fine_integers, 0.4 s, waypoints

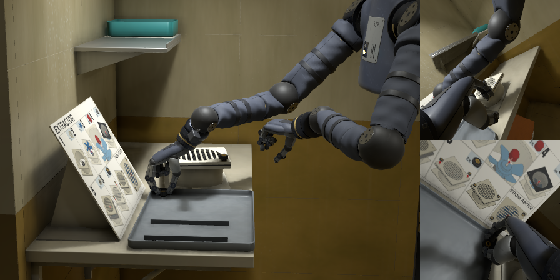R 661 -52 25, 2 0 -100, 99 -15 2, 17, tips 15 32 124, 24 62 125, 6 65 125, -10 40 61, -21 40 55. L 364 -70 121, 30 -39 -87, -52 70 -50, 36, tips 15 -21 124, 24 -72 125, 7 -72 125, -10 -40 66, -22 -40 59. Camera 710 1783 563, -9 -97 -21, -100 9 1
66076,-5209,2537,23675,20393,234,1670,1533,3181,12409,2402,6238,12524,641,6464,12501,-969,3984,6104,-2077,4009,5511,36425,-6972,12142,-9140,27354,-7223,3595,1531,-2135,12393,2367,-7223,12528,653,-7237,12547,-978,-4041,6623,-2180,-3953,5929

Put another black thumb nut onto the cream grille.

65901,-5286,3826,23668,20587,18,200,1712,4712,11913,2287,5468,12250,609,5637,12253,-968,4027,5779,-2100,4039,5288,36528,-6974,12097,-9148,27366,-7220,3635,1586,-2150,12395,2363,-7208,12554,671,-7273,12479,-979,-4049,6629,-2166,-3952,5934
